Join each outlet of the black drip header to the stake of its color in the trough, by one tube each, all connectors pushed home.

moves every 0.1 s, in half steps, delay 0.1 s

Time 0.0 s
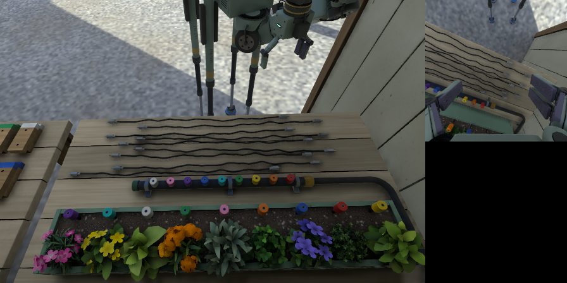C556 R551606398500600500591500541120e607588454

hold
B500499496
B500496484
B499492468
B499488454
B499485442
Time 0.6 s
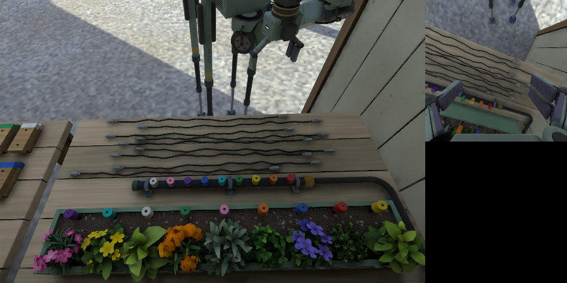C556 R543606396500600500593500536120e602588449

B498484436
B498483431
B498484434
B499485441
B499487448
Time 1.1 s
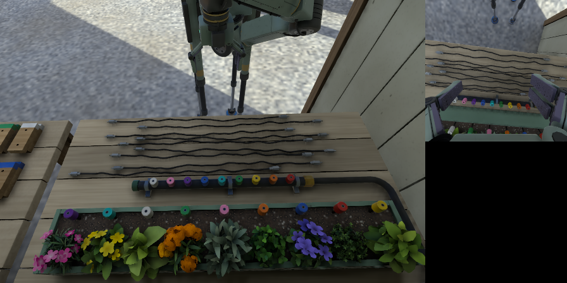C556 R496606391500600500599500511120e570588429

B499490460
B499495477
hold
hold
hold
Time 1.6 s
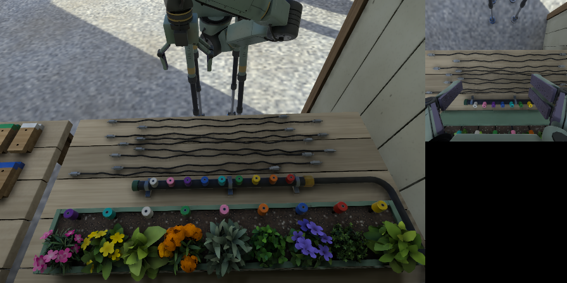C556 R479606392500600500600500501120e552587421

hold
hold
R500494500e500494500
R500478500e500478500
R500462500e500462500
R500456500e500456500
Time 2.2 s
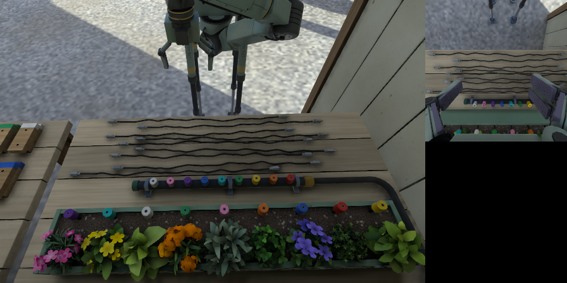C556 R479603392500600500600500501120e553586421

R500460500e500458500
R500472500e500470500
hold
hold
hold
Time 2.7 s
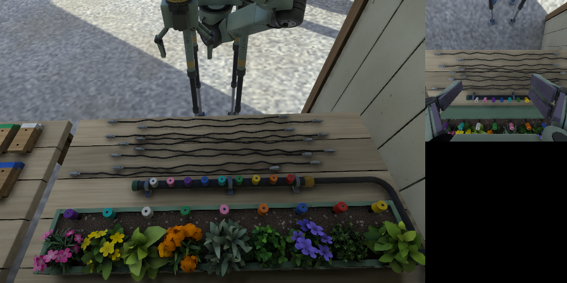C556 R479595392500600500600500501120e553577421

hold
R514510491500494500460
R529524480498486501460
R547540465498472501460
R564550453498456501460
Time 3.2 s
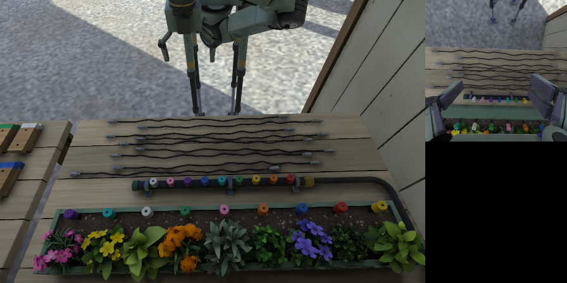C556 R482598390500600500600500506116e555579422

R581556439499444503460
R591560431497438503460
R596562429496436501460e544524536
R597564431498434501460e536520532
R597566431501432502460e530522526
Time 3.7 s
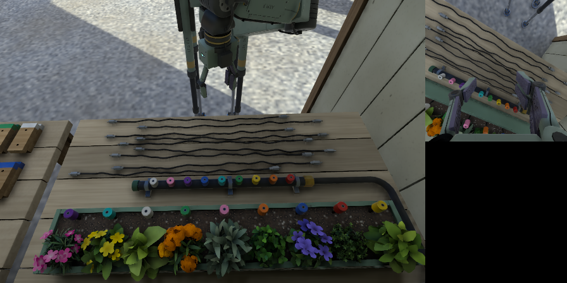C556 R503613374499600498584502554072e567587430

R596570434501434502461
R593572437500436500500
R593572437499434498500
R587570439501438497500
R578568442502444499500
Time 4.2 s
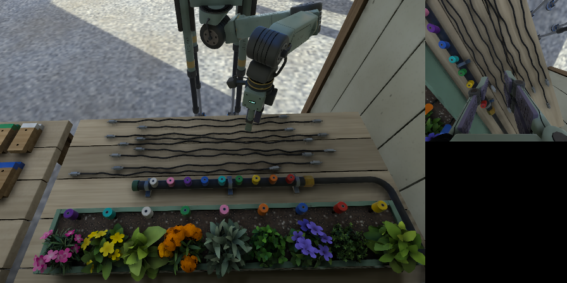C556 R526630359498600499543502590031e573594434

R562556452500452500500
R552546459499460498500
R538534468499470498500
R527526474499480498500
R516514484
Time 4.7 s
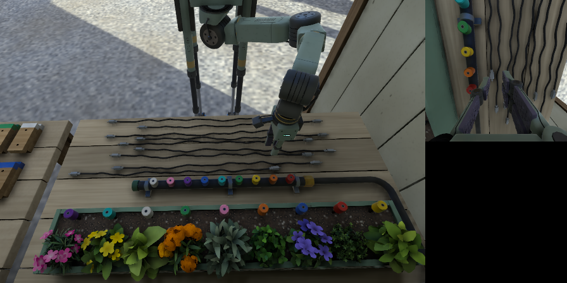C556 R546646345499600500496500600024e573600430

R508506491
R503502497
hold
R500500500
hold
R500504500
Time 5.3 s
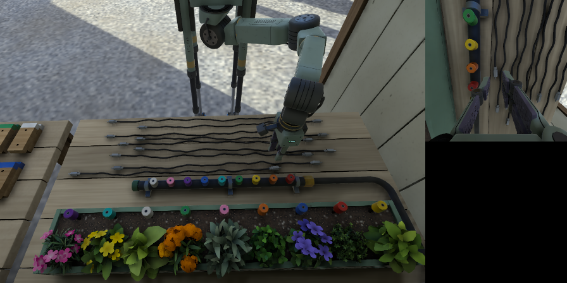C556 R548649342500600500492500600024e573601429

R501528497
R503556495
R503576495500502500500
R503580495
R501572496
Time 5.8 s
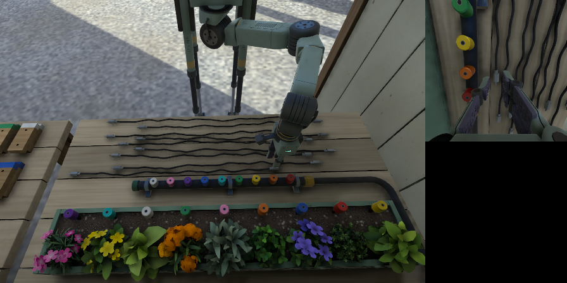C556 R549661342500600500493500600024e574606428

R501556496
R500532494
R501512489
R500504487
R501504489
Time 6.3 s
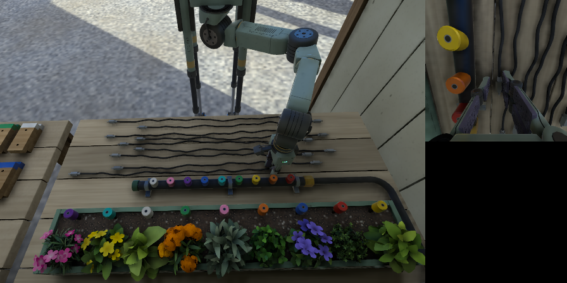C556 R549672340500600500493500600024e574612427

R500508494
R501512497
R501512502
R499508504
hold
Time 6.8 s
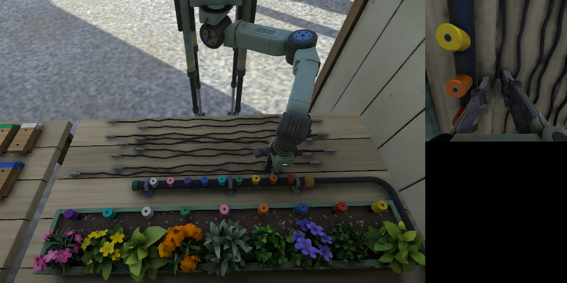C556 R549674339500600500493500600024e574613426

R501500502
hold
hold
R500500500500500500476
hold
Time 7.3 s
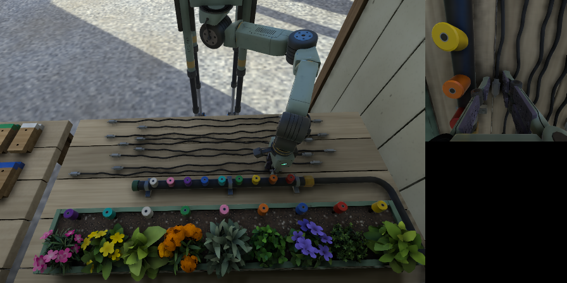C556 R549674339500600500493500600024e574613426

hold
hold
hold
hold
hold
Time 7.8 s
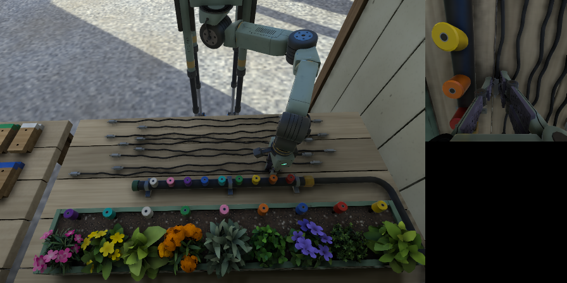C556 R549674339500600500493500600015e574613426

hold
R500496500
R501480502503504501500
R503460503505508503500
R508446510509518508500
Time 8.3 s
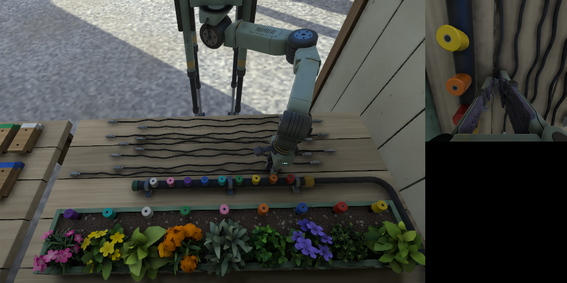C556 R549671339499600501495499600014e574612426

R515438520515530514500
R527426531520532523500
R532420538523526530500e487468492
R534420539517508538500e494458508
R532426538509486539500e509466527
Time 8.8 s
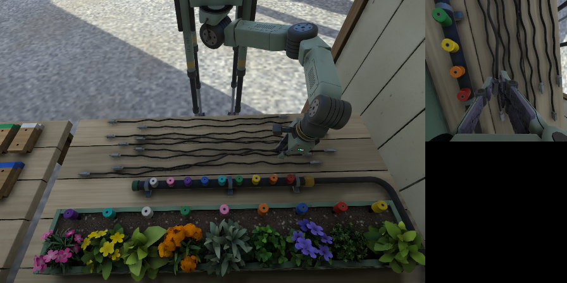C556 R555652347481597518520486597014e572606425

R525444530500470536500e527490544
R515462520494462532500
R508478510488458527500
R503484503486456526500
R500488500483456525500
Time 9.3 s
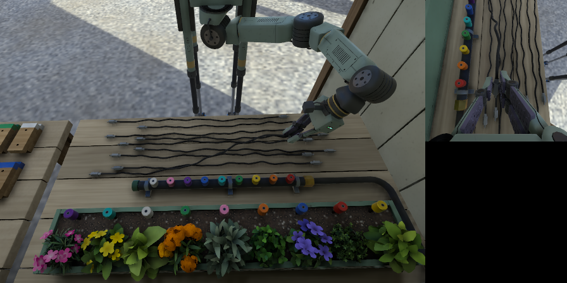C556 R560640352450587502492494599014e579604438

R499492496481456523500
R499494492478456522500
R498498488478456522500
R497500486477456520500
R499502484475456521500e517538583
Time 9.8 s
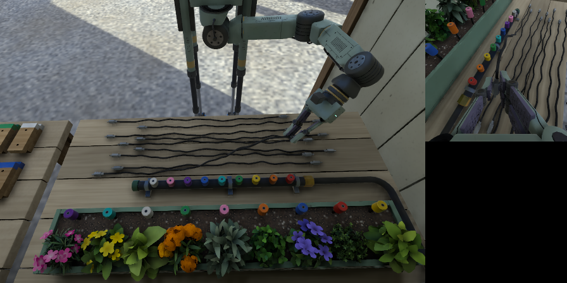C556 R559638351440572464453505588014e588612459

R499504484475458519500e512536574
R499506484475460519500e508538567
R499510479475458519500
R499510479474458517500
R499510477474460515500
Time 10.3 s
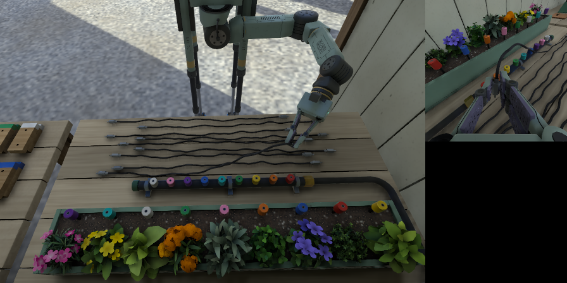C556 R559640346451549428421511561014e591621478

R499512477474462515500
R499514477475464515500
R497514478477468514500
R495512480479472513500e475348464
R498510482479474511500e468360443
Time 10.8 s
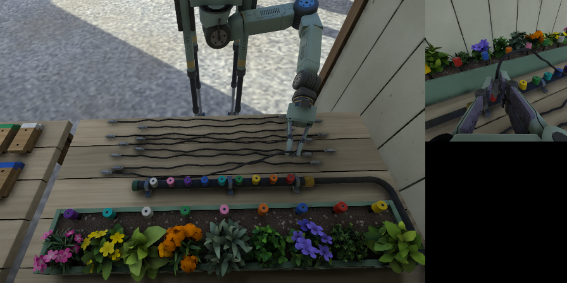C556 R558643340473525407405509530014e590613485

R506510479478470510500e477420438
R505512477479470511500e493482443
R505514477480470511500e505524452
R503514478480472509500e509546453
R501514477485478507500
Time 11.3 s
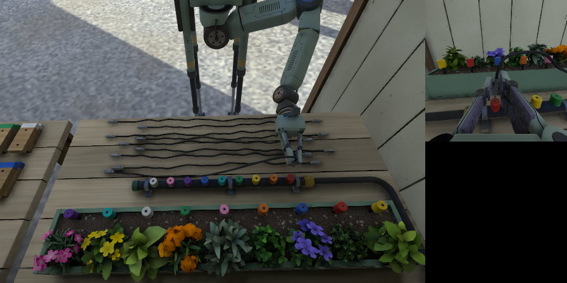C556 R559646334497505400400502503014e587597471

R499512477493490504500
R500508481
R501504489
R500502494
hold
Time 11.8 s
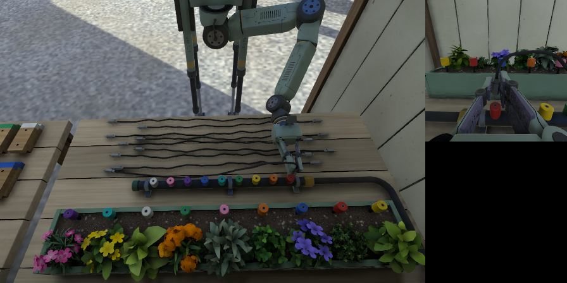C556 R559649329504500400400500496014e588604463

hold
hold
hold
hold
R500502500
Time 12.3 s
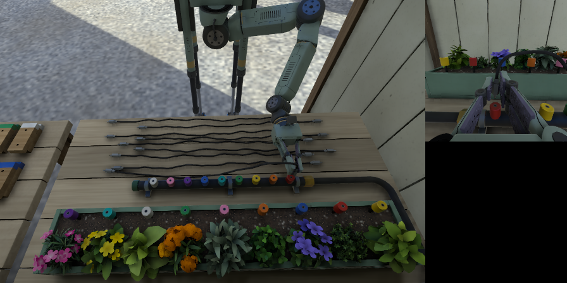C556 R559649329504500400400500496014e588604463

R502514499499500509500
R504526499499500515500
R504528501500500513500
R502522499
R500522500
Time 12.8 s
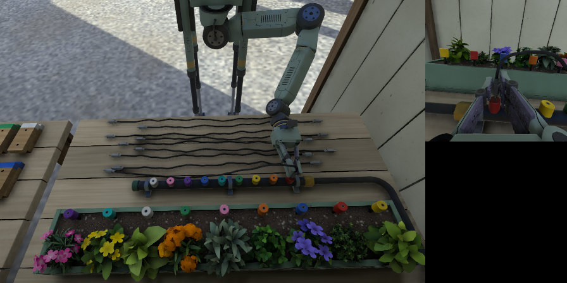C556 R560653329504500400400492496014e589610463

R500522500
R499532498
R499540498
R500542500
R500548500
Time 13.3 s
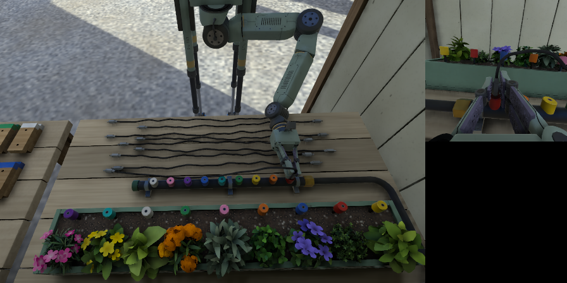C556 R560656329504497400400493496014e589615463

R500548500
R499538498
R499530498
R499518498
R499508498
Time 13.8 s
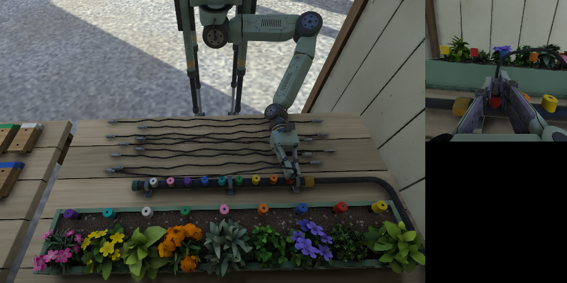C556 R560657329504496400400493496014e590618463

R499498498
hold
R499496498
hold
hold
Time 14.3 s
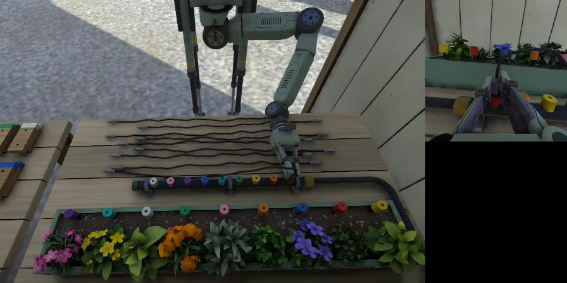C556 R560657329504500400400492496014e589614463

R500500500
hold
hold
hold
R500500500500500500510
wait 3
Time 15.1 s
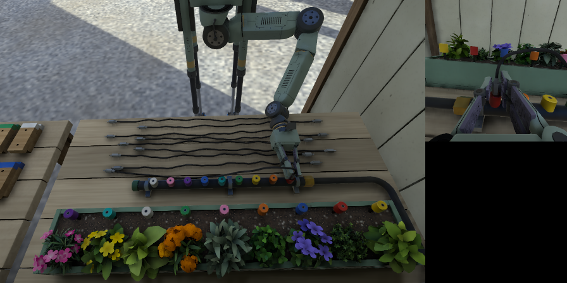C556 R560657329504500400400492496021e589613463

R500498506
R497492522499496504500
R493484536499490511500
R484478546502482518500
R472478549503474528500
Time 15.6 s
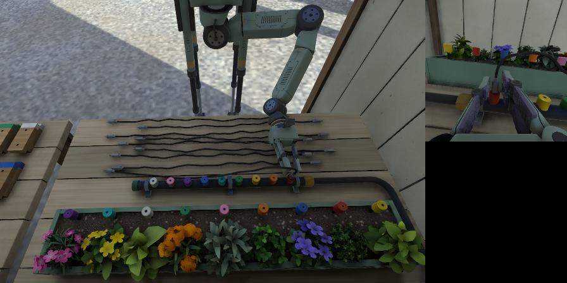C556 R559655333507500400401488493024e590612466

R453478550507468538500
R436480543510466541500e490478457
R422482531512470540500e483488432
R409482518512472542500e478504410
R391482507515474545500e468514386
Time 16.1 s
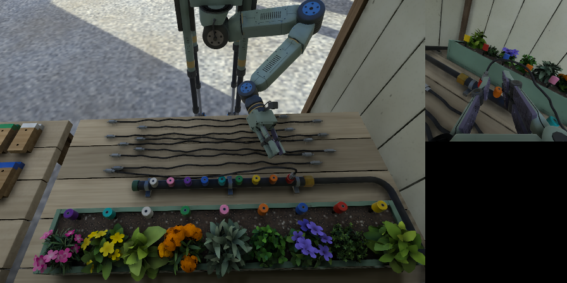C556 R546649345531513406415459466024e587606460

R377482499517476545500e453520368
R370482491518480540500e439520362
R368482485519484538500e423520366
R363482483521486537500e410516372
R363486481522488535500e400478390
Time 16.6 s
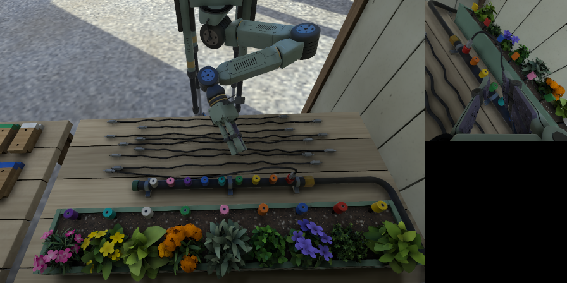C556 R517645345539538416442440445024e574610427

R367486482523490530500e398442416
R367482482523492530500e397456427
R367486482525494530500e400482435
R365490480527496529500e395476445
R368492484525496525500e396480455
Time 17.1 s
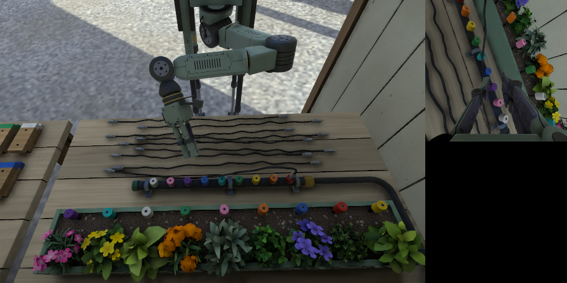C556 R477640339530568433469441425024e546603403

R366492486528496526500e390502455
R365498489534496525500e387520458
R366502491536498524500e381518466
R368510496539498521500e376520477
R372516503541496520500e375526485
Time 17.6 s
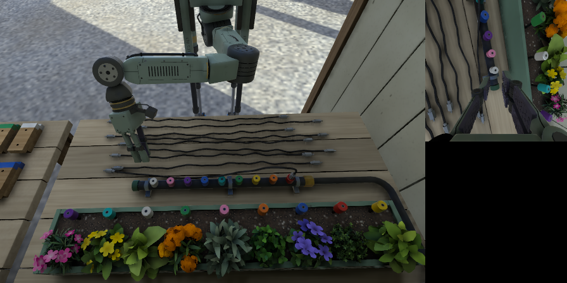C556 R441639336514590458485460410024e516603391

R388526506539496516500e385524497
R408532508534498514500
R430532511529498509500
R447530512523498507500
R461526511516500503500
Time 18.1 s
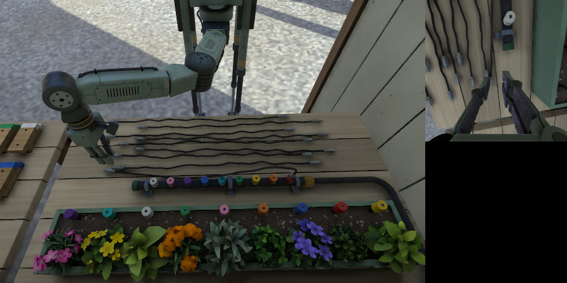C556 R413645338502600492491492401024e484609390

R473520509507500502500
R485512505
R492506503
R498504501500500500500
hold
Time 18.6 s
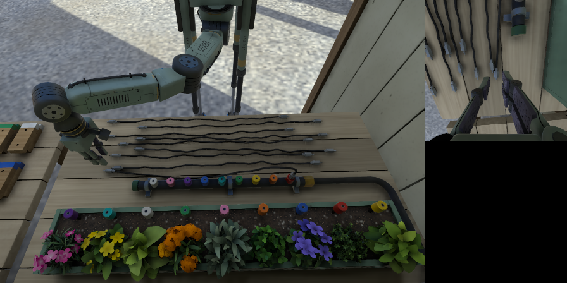C556 R406649341500600500492500400024e477611392

hold
hold
R485526501
R471554501
R463574504
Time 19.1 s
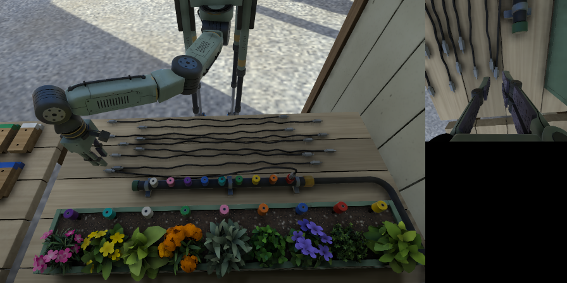C556 R404653341500600500492500400024e476612392

R467576503e476534504
R481570500e487528500
R492556496
R499532490
R499512485
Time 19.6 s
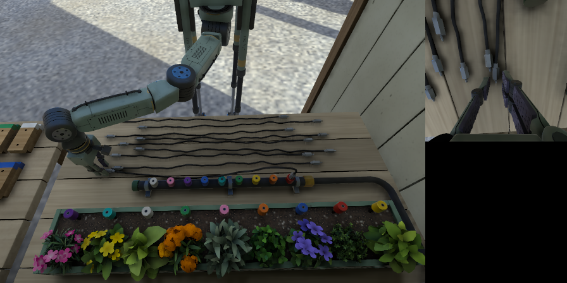C556 R398671340500600500492500400024e471621392

R499502484
R499500484
R499502484
R499504485
R497508492
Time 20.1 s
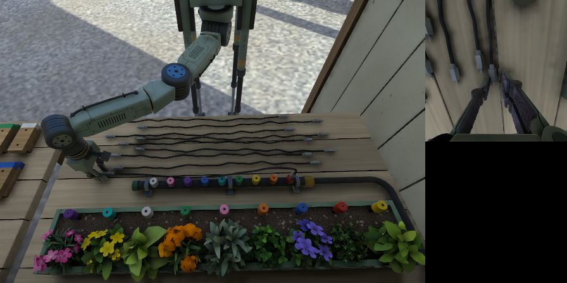C556 R398672336500600500492500400024e467621394

R501512497
R515512499
R527508499
R532502500
R530500500
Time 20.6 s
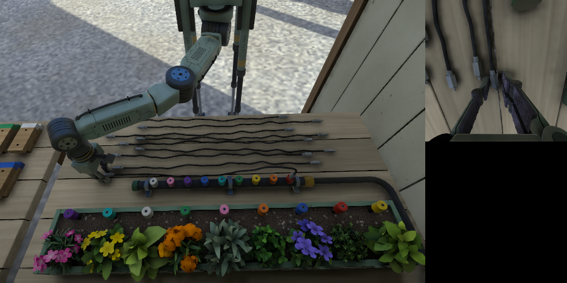C556 R401674336500600500492500400024e470623393

R518500498
hold
hold
hold
hold
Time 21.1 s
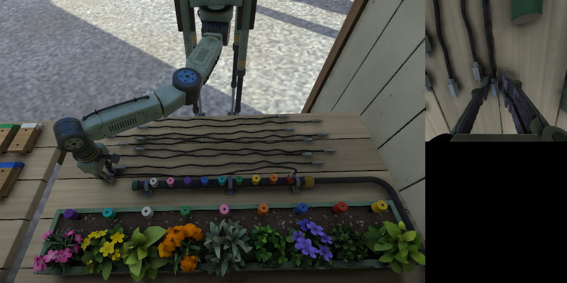C556 R405674335500600500492500400024e475623391

R501500502500500500476
hold
hold
hold
hold
hold
